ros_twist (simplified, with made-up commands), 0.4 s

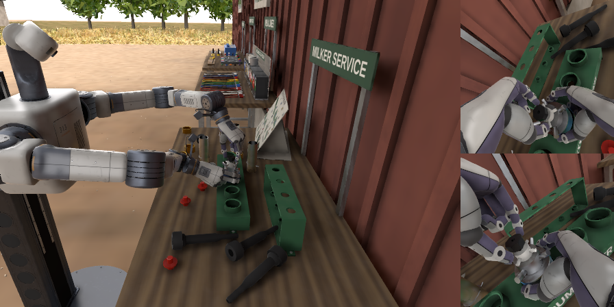R 636 127 84, 68 57 -46, 64 -77 0, 65, tips 16 7 124, 24 87 125, 7 88 125, -10 43 56, -22 42 51. L 639 130 158, -1 2 -100, -76 65 1, 23, tips 15 -21 124, 15 -74 125, 6 -43 73, -10 -41 62, -22 -39 56. Base. Camera 600 -856 641, 3 90 -43, 100 -3 1

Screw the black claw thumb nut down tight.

right_twist: {linear: {x: 0.000, y: 0.000, z: 0.000}, angular: {x: 0.00, y: 0.00, z: 0.00}}
right_gripper: {position: 0.050}
right_thumb: {thumb_x: 0.000, thumb_y: 0.000, thumb_z: 0.000}
right_index: {index_x: 0.000, index_y: 0.000, index_z: 0.000}
right_middle: {middle_x: 0.000, middle_y: 0.000, middle_z: 0.000}
right_ring: {ring_x: 0.000, ring_y: 0.000, ring_z: 0.000}
right_little: {little_x: 0.000, little_y: 0.000, little_z: 0.000}
left_twist: {linear: {x: -0.001, y: -0.002, z: -0.002}, angular: {x: -0.01, y: -0.01, z: 1.90}}
left_gripper: {position: 0.022}
left_thumb: {thumb_x: 0.000, thumb_y: 0.000, thumb_z: 0.000}
left_index: {index_x: 0.000, index_y: 0.000, index_z: 0.000}
left_middle: {middle_x: 0.000, middle_y: 0.000, middle_z: 0.000}
left_ring: {ring_x: 0.000, ring_y: 0.000, ring_z: 0.004}
left_little: {little_x: -0.001, little_y: 0.000, little_z: 0.004}
cmd_vel: {linear: {x: 0.000, y: 0.000}, angular: {z: 0.000}}
